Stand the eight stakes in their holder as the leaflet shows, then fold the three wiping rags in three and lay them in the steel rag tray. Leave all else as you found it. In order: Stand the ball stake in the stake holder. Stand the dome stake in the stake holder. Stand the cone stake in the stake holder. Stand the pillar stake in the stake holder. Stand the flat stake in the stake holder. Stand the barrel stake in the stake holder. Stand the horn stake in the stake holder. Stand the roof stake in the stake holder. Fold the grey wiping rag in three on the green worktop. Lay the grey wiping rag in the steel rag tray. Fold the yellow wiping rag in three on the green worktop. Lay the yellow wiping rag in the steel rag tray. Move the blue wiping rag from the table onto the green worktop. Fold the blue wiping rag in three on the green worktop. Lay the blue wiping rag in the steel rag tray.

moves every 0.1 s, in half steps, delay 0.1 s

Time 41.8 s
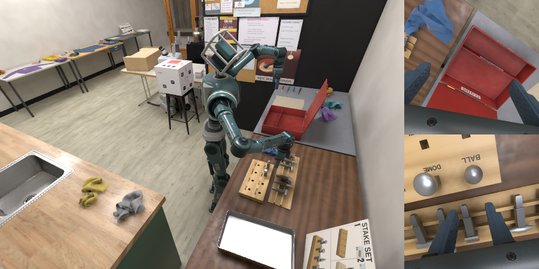C537 R603725461490599506545500589038e540657428 L617644573500600500513500599110e594603643

R544512539508500515500
R546512538507500513500
R546512538507500513500
R544512539508500515500
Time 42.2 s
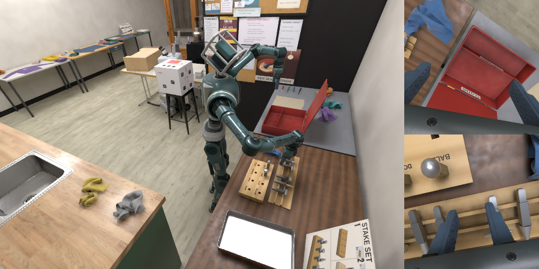C537 R612727469480597510545500589038e552661433 L617644573500600500513500599110e594603643

R544512537507500513500
R542512535505500511500
R537510532505500511500
R534510529507500511500
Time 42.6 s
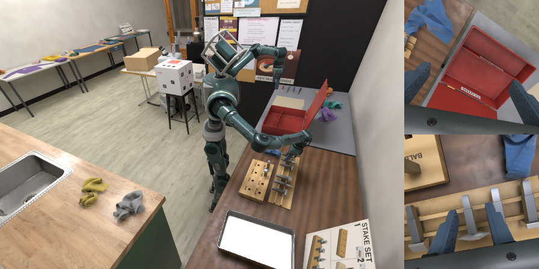C537 R622730478469594516545500589038e568666446 L617644573500600500513500599110e594603643

R531512525506502509500
R528514522504500507500
R520520516501500506500
R511526510
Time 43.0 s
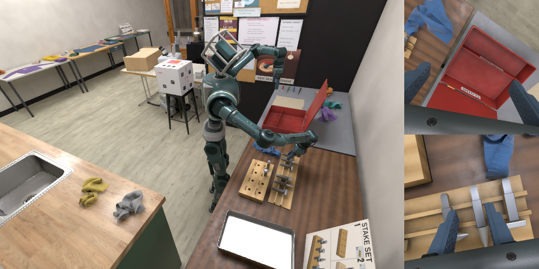C537 R627732483463591519545500589038e574667454 L617644573500600500513500599110e594603643

R505530503500500500500
R502530500
R500528500
R500526500500500500500
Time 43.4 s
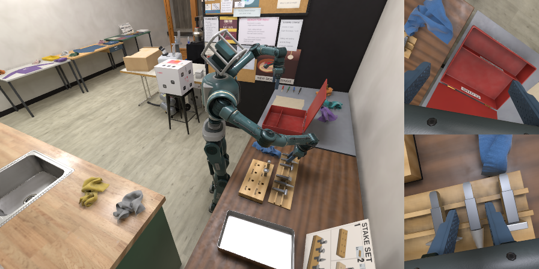C537 R628739484462591519545500589038e577670458 L617644573500600500513500599110e594603643

R500522500
R500518500
R500514500
R500510500
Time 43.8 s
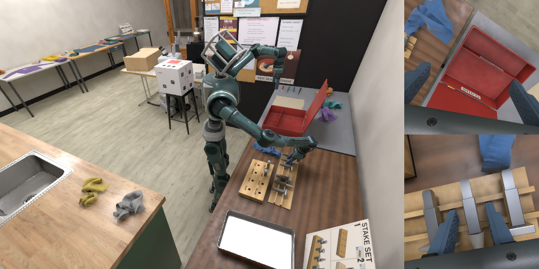C537 R628744484462591519545500589038e577672461 L617644573500600500513500599110e594603643

hold
R500502500
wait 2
R500500500500500500462
hold
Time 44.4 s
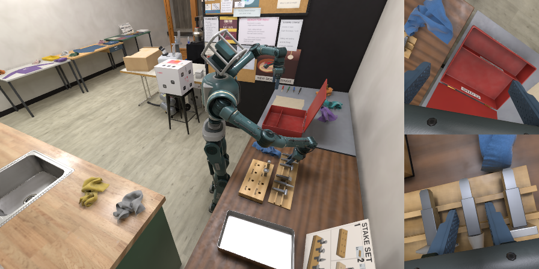C537 R628744484462591519545500589037e577672461 L617644573500600500513500599110e594603643

hold
hold
hold
hold
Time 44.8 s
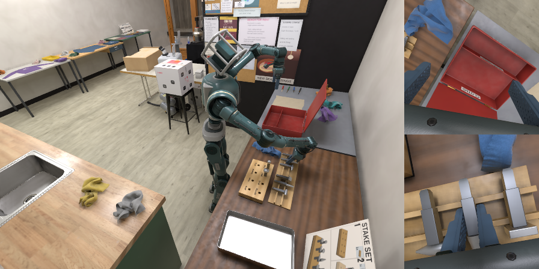C537 R628744484462591519545500589016e577672461 L617644573500600500513500599110e594603643

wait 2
R500492500
R500484500500500498500
R502476500
R500474498499500496500e497482480
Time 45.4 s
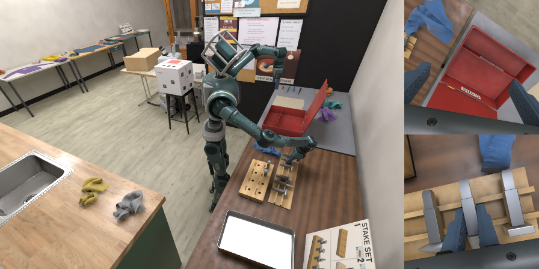C537 R628742484463591519545500589016e577671459 L617644573500600500513500599110e594603643

R497470497497500495500e491480473
R494470493496500493500
R488476486495500489500
R485484479492500485500
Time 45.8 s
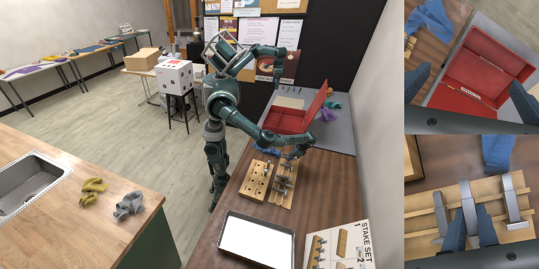C537 R627736483468593516545500589016e574668454 L617644573500600500513500599110e594603643

R479488472490500484500
R476490469489500480500
R474490467488500478500
R471490466488500478500
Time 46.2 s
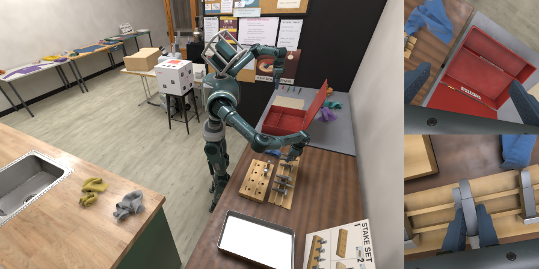C537 R623734476482598509545500589016e565666444 L618644573500600500513500599110e594603643

R473490465488500478500
R473490465488500478500
R474490467488500478500
R474490467488500478500
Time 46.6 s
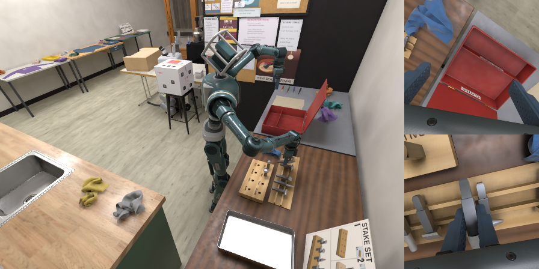C537 R617732468500600500546500589016e553663434 L617644573500600500513500599110e594603643

R474492467488500478500
R472494468488500478500
R472492468486500477500
R472492468486500477500
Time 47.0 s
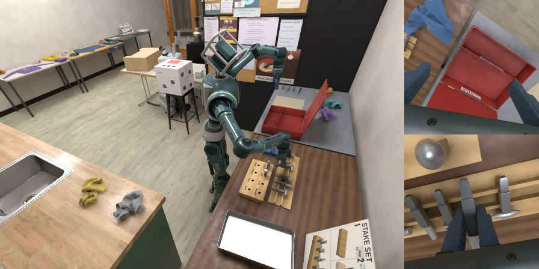C537 R610730460520598490546500589016e536658427 L617644573500600500513500599110e594603643

R474492469488500476500
R472492470488500478500
R472492468488500478500
R474492467488500476500
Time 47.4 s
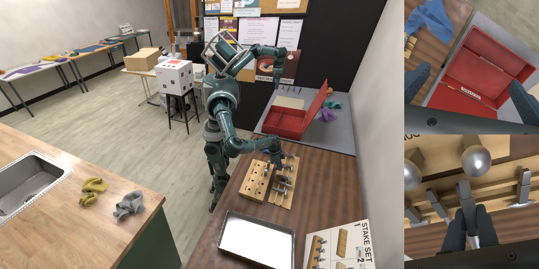C537 R605728454535592482546500589016e527654424 L617644573500600500513500599110e594603643

R472492468486500477500
R472492470486500477500
R472492470488500476500
R474490467488500476500
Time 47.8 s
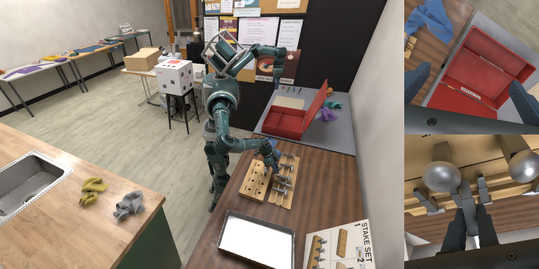C537 R599727446551582474546500589016e516648423 L617644573500600500513500599110e594603643

R474490467486500477500
R472490470487500479500
R469492475488500478500
R467494481488500478500
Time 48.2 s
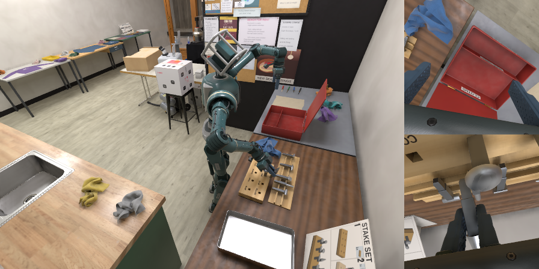C537 R593725439564569467546500589016e508641424 L617644573500600500513500599110e594603643

R466494486489500480500
R467494490489500482500
R469494493490500484500
R472496495492500483500
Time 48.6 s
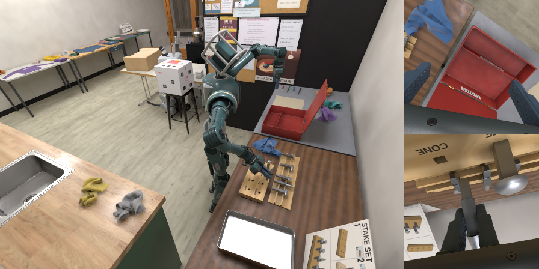C537 R585724436573556462546500589016e505638424 L617644573500600500513500599110e594603643

R474498494492500485500
R478500495493500489500
R485504496494500491500
R489508497496500493500
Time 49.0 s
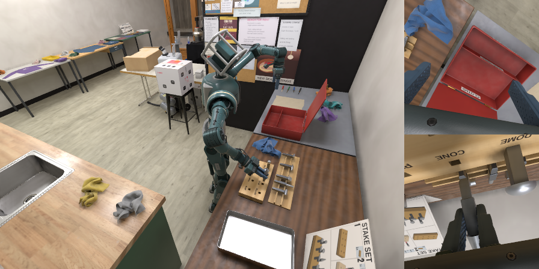C537 R580724435579547460546500589016e504638424 L617644573500600500513500599110e594603643

R492510500499500494500
R496510499497500497500
R498510499498500499500
R498510500500500498500
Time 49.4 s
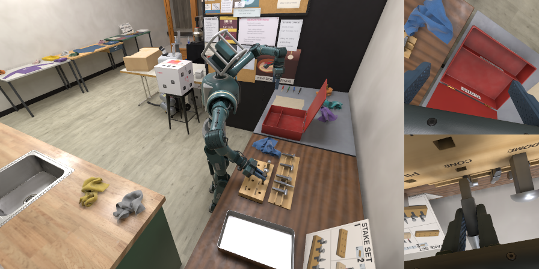C537 R578726435580543459545500589016e506640424 L617644573500600500513500599110e594603643

hold
hold
hold
R502502500
R502504500
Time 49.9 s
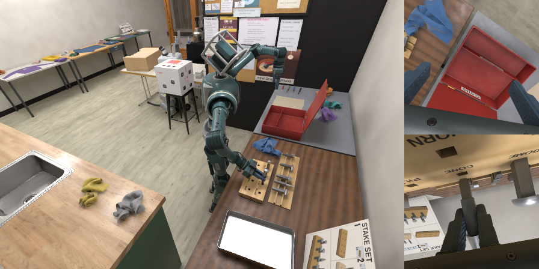C537 R578727435581542459546500589016e507642424 L617644573500600500513500599110e594603643

R502504500
R500506500
R500508500
R500508500
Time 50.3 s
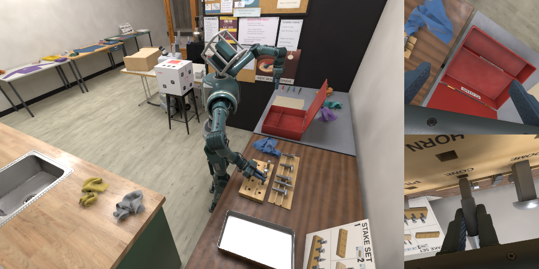C537 R578729435581542459546500589016e507643424 L617644573500600500513500599110e594603643

R500508500
R498510500
R500510500
R500508500
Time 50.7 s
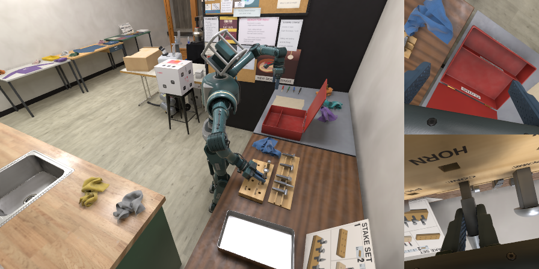C537 R578731435581542459546500589016e508644424 L617644573500600500513500599110e594603643

R500508500
R500510500
R500510500
R500508500
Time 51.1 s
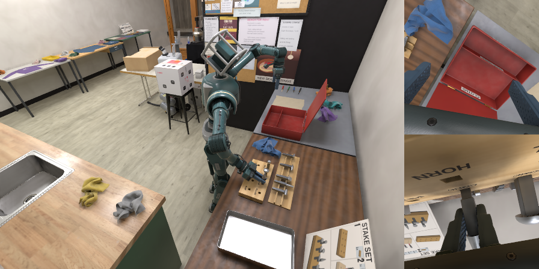C537 R578733435581542459545500589016e510647424 L617644573500600500513500599110e594603643

R500508500
R500508500
R500508500
R500506500
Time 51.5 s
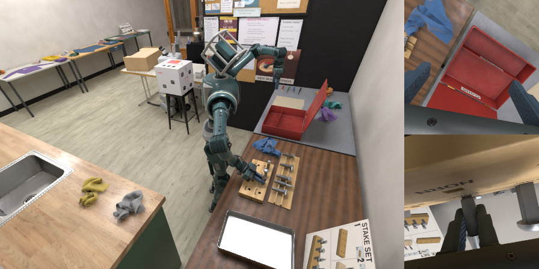C537 R578735435581542459545500589016e510648424 L617644573500600500513500599110e594603643

R500502500
hold
hold
R500502500500500500522
hold
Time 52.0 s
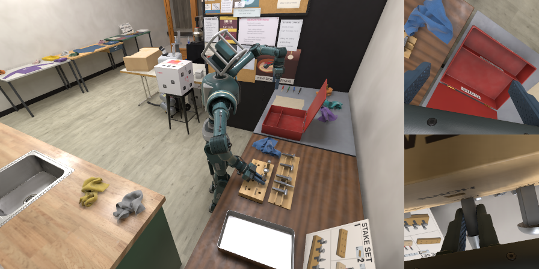C537 R578736435581542459546500589019e511648424 L617644573500600500513500599110e594603643

hold
hold
hold
hold
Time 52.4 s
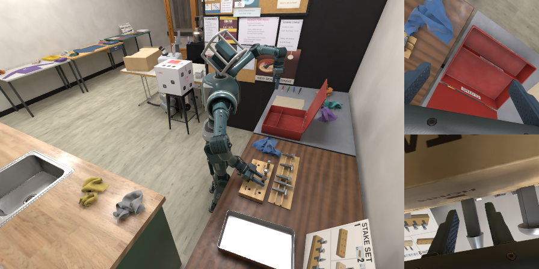C537 R578736435581542459546500589038e511649424 L617644573500600500513500599110e594603643

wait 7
R498500500e502498500
Re504498499
R496500501
R493498504500500502500
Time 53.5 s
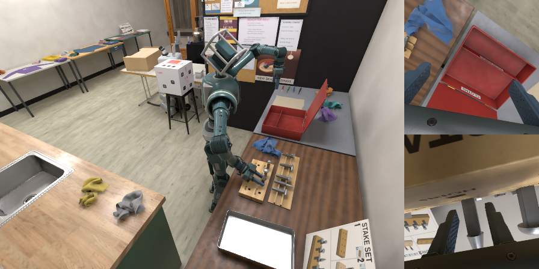C537 R578736435581542459546500589038e511648424 L617644573500600500513500599110e594602643

R487494507503500505500
R482492509503500505500
R478492510504500507500
R475494508504500509500e474480502 Le498500500
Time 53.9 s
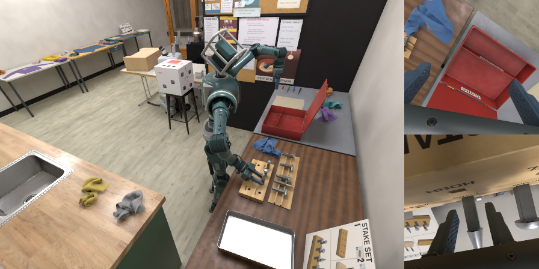C537 R574734436579546460545500589038e509645424 L617644573500600500513500599110e594602643

R473496507507500513500
R471494507510500516500
R470496503511500520500
R474500496512500524500
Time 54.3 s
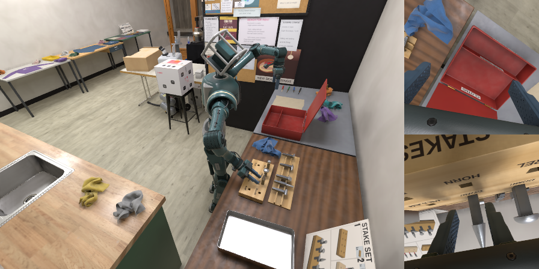C537 R569733438574556463545500589038e501639425 L617644573500600500513500599110e594602643

R481500488512500526500
R485500481515500527500
R488500476515500527500
R489500474515500527500
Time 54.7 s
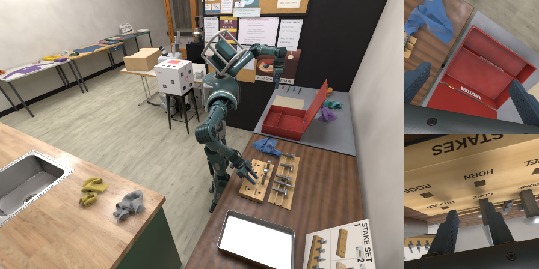C537 R565733435562571468545500589038e494632427 L617644573500600500513500599110e594602643

R491500473515500527500
R490500476515500527500
R492500475515500529500
R496498474513500530500e536470497
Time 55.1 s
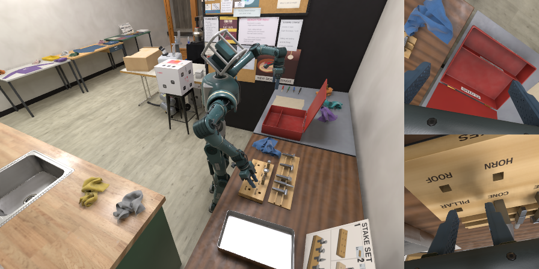C537 R563733429546586477545500589038e494625428 L617644573500600500513500599110e594602643

R506498476513500528500e540478494
R521496478514500525500
R530498480514500523500
R535498481512500524500
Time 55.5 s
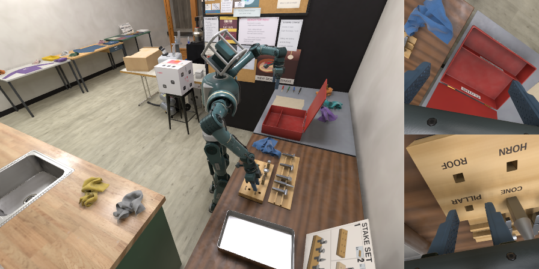C537 R564733424527595486545501589038e504620427 L617644573500600500513500599110e594602643

R535496483512500526500
R534496486514500525500
R537496491514500523500
R542498502511500520500
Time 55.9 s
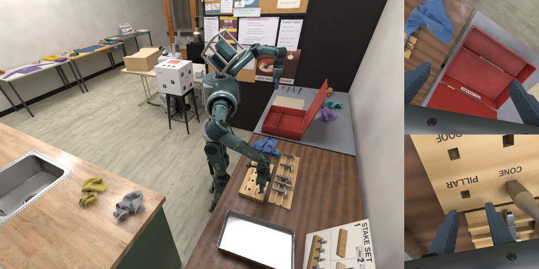C537 R572732420508600495546501589038e509629424 L617644573500600500513500599110e594602643

R543500514511500520500
R544498522509500518500
R545500526509500518500
R546500528509500518500
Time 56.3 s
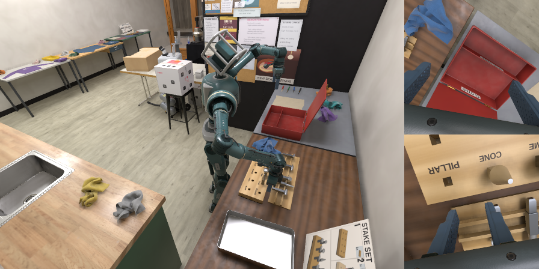C537 R581732423492600504545500589038e515650423 L617644573500600500513500599110e594602643

R546500530509500518500
R546500528509500518500
R544500528509500518500
R542500527508500517500
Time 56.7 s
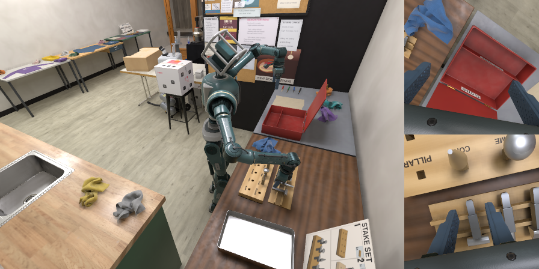C537 R592732429478597512545500589038e529667428 L617644573500600500513500599110e594602643

R541502525508500515500
R536502522508500515500
R529506518505500511500
R522516513504500507500
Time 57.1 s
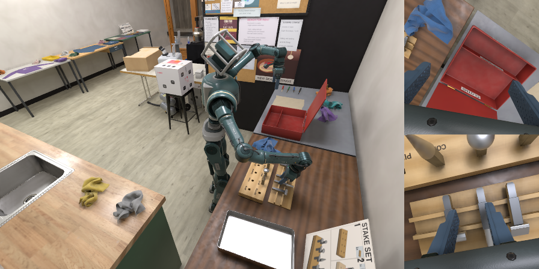C537 R601732435466592518545500589038e544673435 L617644573500600500513500599110e594602643

R514524507
R507530504500500502500
R502532501
R500530500
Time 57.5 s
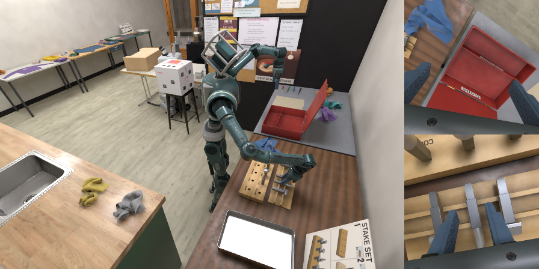C537 R604736437462591519545500589038e551676439 L617644573500600500513500599110e594602643

R500528498
R500524500
R500518500
R500512500
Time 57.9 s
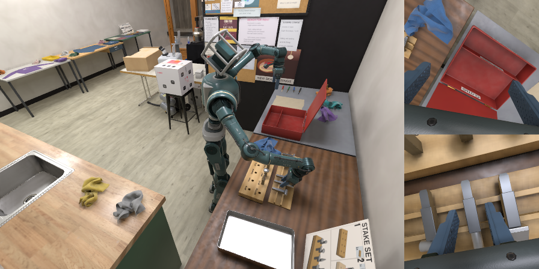C537 R604743438462591519545500589038e552678441 L617644573500600500513500599110e594602643

R500508500
hold
hold
hold
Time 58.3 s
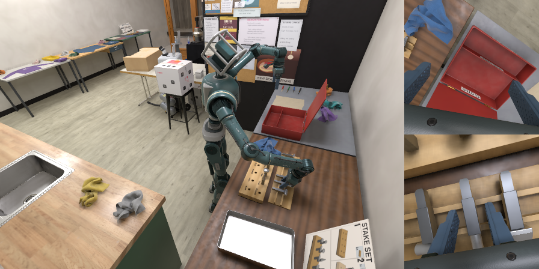C537 R604744437462591519545500589038e552678441 L617644573500600500513500599110e594602643

R500500500500500500462
hold
hold
hold
hold
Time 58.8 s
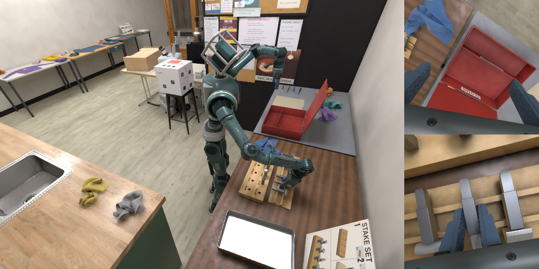C537 R604744437462591519545500589016e552678441 L617644573500600500513500599110e594602643

hold
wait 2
R500492500
R500482500500500498500
R500474500
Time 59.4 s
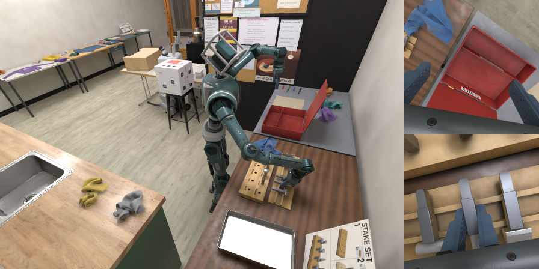C537 R604743438463591519545500589016e551678441 L618644573500600500513500599110e594602643

R498470499497500497500
R497468497496500493500
R492470494496500491500
R485478489492500485500
